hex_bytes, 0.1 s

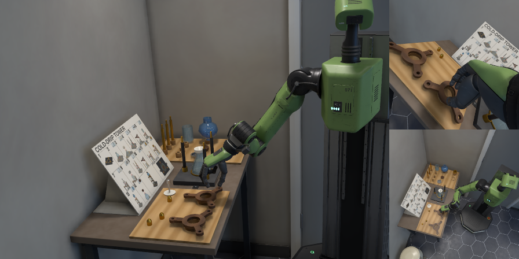R 13 702 1418, -10 100 1, -99 -10 -3, 28, tips 15 25 124, 24 68 126, 6 68 126, -10 40 66. Base. Camera 780, -3 32 95, 100 8 0

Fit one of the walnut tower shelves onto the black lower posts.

7D98098127EA80E814B50800800800800800800800800800800800800800800800
